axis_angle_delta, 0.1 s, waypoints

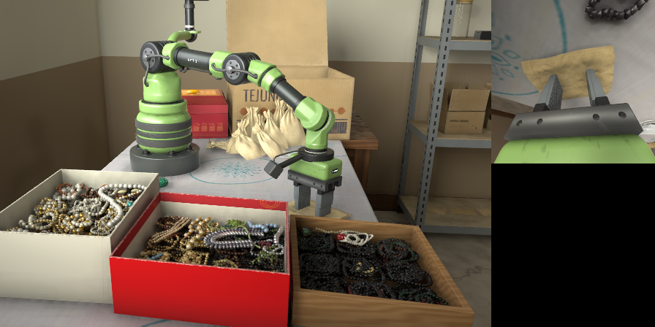R 363 -262 14, 0 0 -100, -72 69 -1, 43. Camera 286 -1134 383, -6 95 -31, 100 7 1

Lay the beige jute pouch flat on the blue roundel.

position: -0.3 0.0 -0.4; rotation: -0.47 -0.88 0.02 0.6; gripper: 2.6
